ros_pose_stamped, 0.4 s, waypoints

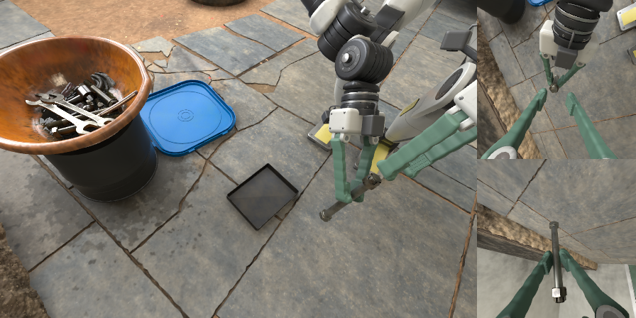R 482 34 338, 61 48 -63, -75 60 -27, 14. L 459 60 444, 21 -17 -96, -79 55 -26, 42. Camera 792 -37 747, -47 -29 -83, -62 78 8
right_pose: {position: {x: 0.4815, y: 0.0340, z: 0.3380}, orientation: {x: -0.441, y: 0.788, z: 0.069, w: 0.425}}
right_gripper: {position: 0.0141}
left_pose: {position: {x: 0.4591, y: 0.0600, z: 0.4445}, orientation: {x: -0.459, y: 0.879, z: -0.123, w: 0.053}}
left_gripper: {position: 0.0419}

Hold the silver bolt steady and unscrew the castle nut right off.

right_pose: {position: {x: 0.4809, y: 0.0355, z: 0.3374}, orientation: {x: -0.440, y: 0.788, z: 0.070, w: 0.425}}
right_gripper: {position: 0.0000}
left_pose: {position: {x: 0.4588, y: 0.0598, z: 0.4443}, orientation: {x: -0.459, y: 0.879, z: -0.123, w: 0.052}}
